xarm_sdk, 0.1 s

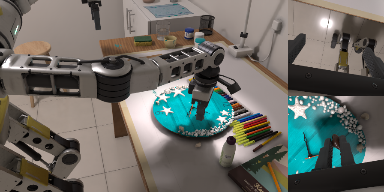R 615 -215 69, 0 0 -100, -63 -78 0, 15. L 359 253 238, 0 0 -100, 0 -100 0, 110. Camera 281 -778 589, 21 79 -58, 96 -26 -1
right.set_servo_cartesian([615.1, -215.0, 68.6, -179.9, 0.2, -39.1])
right.set_gripper_position(115)
left.set_servo_cartesian([358.5, 252.6, 238.1, 179.8, -0.1, 0.0])
left.set_gripper_position(850)

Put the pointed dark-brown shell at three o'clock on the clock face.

right.set_servo_cartesian([621.9, -210.4, 47.8, -179.9, -0.2, -39.1])
right.set_gripper_position(78)
left.set_servo_cartesian([350.3, 293.5, 237.9, 180.0, 0.0, 0.1])
